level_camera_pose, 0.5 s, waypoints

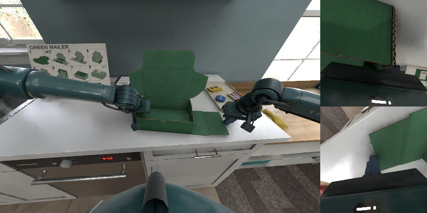R 298 364 326, -2 96 30, -99 -7 16, 0. L -90 350 391, 6 79 61, -100 0 10, 9. Base. Head -2 40. Camera 1296, 0 64 77, 100 0 0
R575591332498596530401493516000 L477588348506579561400500510009 B500500500 E500500

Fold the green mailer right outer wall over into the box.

R570583333468588535406467497015 L478589348506578562400500509000 B500500499 E501500
